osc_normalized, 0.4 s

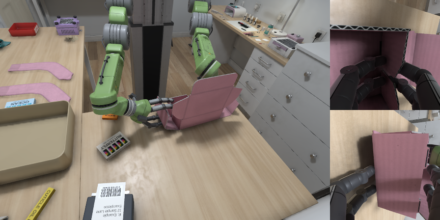R 545 -149 50, -3 83 -56, -1 56 83, 83, tips 18 -23 147, 18 77 146, -18 76 145, -18 -22 147. L 524 117 28, -6 41 -91, -3 91 41, 0, tips 18 9 147, 18 -5 145, -18 -5 140, -18 10 143. Base. Camera 972 -339 566, -63 30 -71, 35 93 8

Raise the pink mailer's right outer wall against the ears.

[-0.005, 0.099, 0.136, 0.041, -0.002, -0.003, -0.21, -0.001, 0.040, -0.027, 0.000, 0.000, 0.000, 0.000, 0.000, 0.000, 0.000, 0.026, -0.009, 0.000, 0.000, 0.000, 0.000, 0.000, 0.000, 1.00, 0.000, 0.000, 0.000, 0.000, 0.000, 0.000, 0.000, 0.000, 0.000, 0.000, 0.000, 0.000, 0.000, 0.000, 0.000]
